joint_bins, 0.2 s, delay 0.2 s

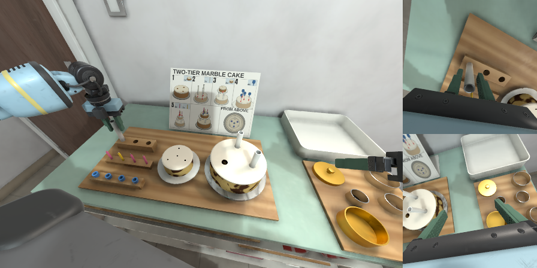R joints 101 63 -47 135 70 -93 54, 481 -263 226, 60 10 -80, 16 -99 -1, 110. L joints 128 76 -95 94 -88 92 -138, 483 497 118, 0 0 -100, 39 -92 0, 33. Torso joints 367. Base. Head 20 43. Camera 206 28 473, 69 25 -68, 34 -94 0

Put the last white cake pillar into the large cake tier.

128 128 128 128 128 128 128 255 128 128 128 128 128 128 128 29 128 128 128 128 128 128
